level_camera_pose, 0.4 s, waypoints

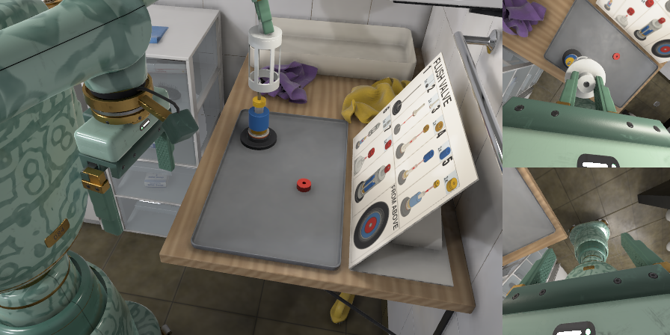R -135 380 395, 0 100 0, -38 0 -93, 110. L 31 368 875, 24 97 5, 21 0 -98, 26. Base. Camera 1503, 0 65 76, 100 0 0
R466595349500600500462500407110 L508592469524597505521500402026 B500500500

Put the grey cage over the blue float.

L506593481523597505521500402000
